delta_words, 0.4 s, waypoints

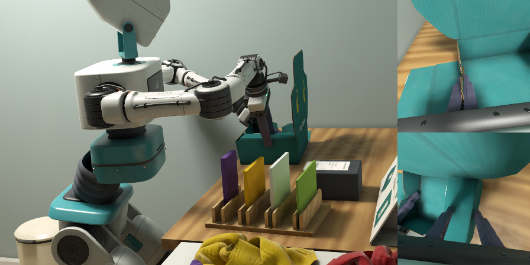R 184 465 1866, 20 93 32, -23 36 -90, 56. L 253 530 2099, 74 63 -22, -29 0 -96, 2. Base. Camera 552, -2 23 97, 100 8 0

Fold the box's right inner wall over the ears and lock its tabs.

R right 29 down 38 near 5 tipnear 25 cw 7 tipright 26 L left 1 down 13 near 2 ccw 1 tipright 1 close 2 B500500500
